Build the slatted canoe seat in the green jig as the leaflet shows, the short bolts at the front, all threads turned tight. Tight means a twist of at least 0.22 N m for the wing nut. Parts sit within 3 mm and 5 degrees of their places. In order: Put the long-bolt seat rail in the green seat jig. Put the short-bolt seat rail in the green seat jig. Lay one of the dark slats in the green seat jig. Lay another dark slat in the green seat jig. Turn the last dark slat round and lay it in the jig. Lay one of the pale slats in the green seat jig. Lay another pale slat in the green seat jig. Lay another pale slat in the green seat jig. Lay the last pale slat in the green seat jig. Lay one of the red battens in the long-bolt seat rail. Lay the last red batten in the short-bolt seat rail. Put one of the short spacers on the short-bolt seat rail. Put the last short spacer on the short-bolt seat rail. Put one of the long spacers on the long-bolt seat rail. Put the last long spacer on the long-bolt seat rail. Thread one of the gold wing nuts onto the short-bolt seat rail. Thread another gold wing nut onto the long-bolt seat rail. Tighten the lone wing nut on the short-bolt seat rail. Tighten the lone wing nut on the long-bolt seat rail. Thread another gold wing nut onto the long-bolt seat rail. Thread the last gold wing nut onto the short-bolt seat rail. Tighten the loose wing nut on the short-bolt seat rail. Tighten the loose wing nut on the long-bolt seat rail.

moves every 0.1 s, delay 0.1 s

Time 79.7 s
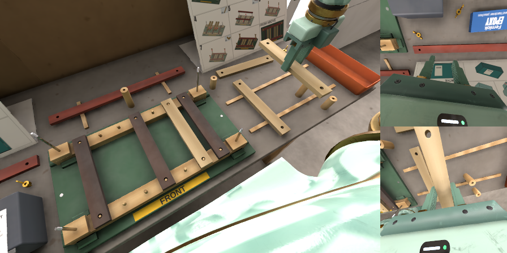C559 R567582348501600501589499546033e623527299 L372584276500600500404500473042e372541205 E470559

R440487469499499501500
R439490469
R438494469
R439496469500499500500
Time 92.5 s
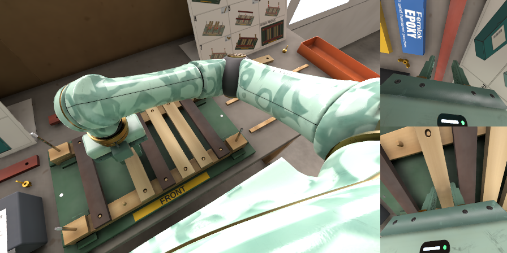C559 R463608293500600501587499550033e525569325 L348602264500600500450500587042e374552197 E470559

R501501500500500500509
hold
R500499499
R500495499
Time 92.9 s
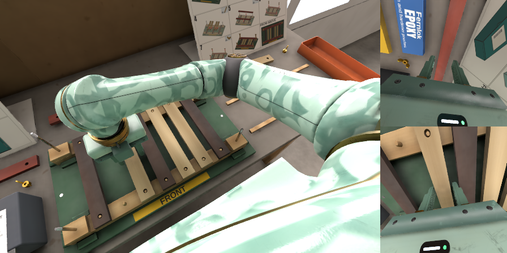C559 R464609293500600501587499550042e526569325 L348602263500600500450500587042e374552196 E470559

R501483500
R503468501
R512454508500503500500e504460518
R524449517500507500500e519453523
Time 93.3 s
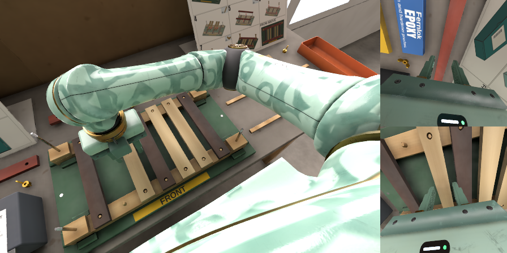C559 R464602293500600501587500550042e525563328 L348602263500600500450500587042e374552196 E470559

R540461528500517500500e541461524 L501499500
R552479535500526499500e559474521
R558495540499529499500e571489514
R558504541499528500500e576498505
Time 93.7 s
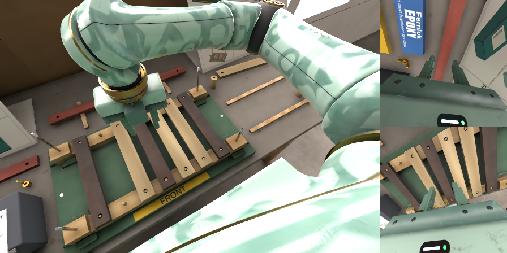C559 R479586304500600501596500529042e540548337 L348602264500600500450500587042e374552197 E470559

R557510543500529500500e576503497
R556512545500531499500e572504489
R554513547500530499500
R552512550500529499500
